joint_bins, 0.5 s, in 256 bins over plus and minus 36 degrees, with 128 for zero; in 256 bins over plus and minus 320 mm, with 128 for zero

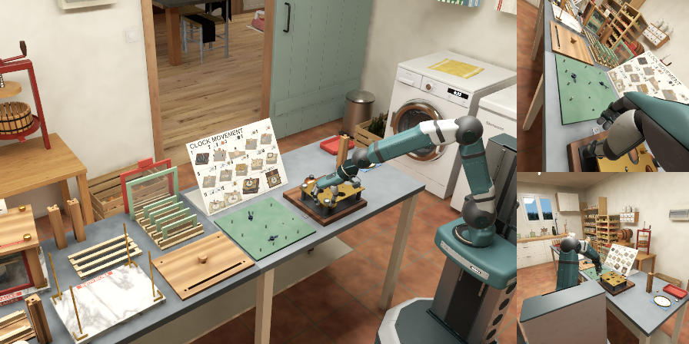R joints 44 15 108 21 0, 473 -373 108, 0 0 -100, 73 -69 0, 33, tips 15 22 125, 21 70 125, 4 70 125. Torso joints 471. Base. Camera 1505 779 1186, -45 -72 -53, -86 52 3

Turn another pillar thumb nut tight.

143 114 147 124 128 83 126 127 128 128 128 128 128 128 128 128 128 128 128
